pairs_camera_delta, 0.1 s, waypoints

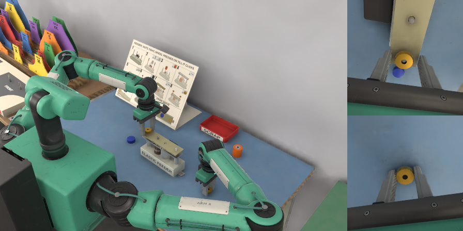R 136 290 1393, 0 80 60, -68 44 -58, 30. L -110 61 1506, -1 80 59, -69 43 -59, 46. Base. Camera 1924, 0 -81 -59

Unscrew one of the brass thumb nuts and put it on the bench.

R: position x=+0 y=+2 z=+2 rotation rx=+0.0 ry=+0.1 rz=-0.2 grip=+16 | L: position x=+2 y=-3 z=+0 rotation rx=+0.0 ry=+0.3 rz=+0.0 grip=-45 | base forward=+0 left=+0 turn_left=+0.0
